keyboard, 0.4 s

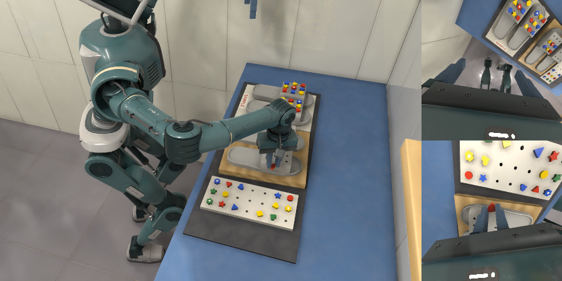R 183 854 763, -1 100 0, -99 -1 -13, 17. L 133 588 1280, 0 100 0, 9 0 -100, 110. Base. Camera 971, -1 70 71, 100 1 0

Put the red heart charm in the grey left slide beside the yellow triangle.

R> d38 r18 w81 q9 x5
